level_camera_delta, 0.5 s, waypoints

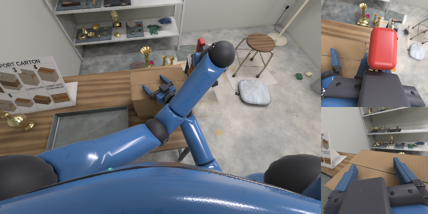R -36 582 447, -58 18 80, 81 0 59, 94. L 162 470 475, -5 76 65, 99 -2 11, 26. Base. Head 0 62. Camera 806, 0 88 47, 100 0 0

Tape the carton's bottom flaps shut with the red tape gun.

R499511499497500498500 L497446501500500503474 B500500500
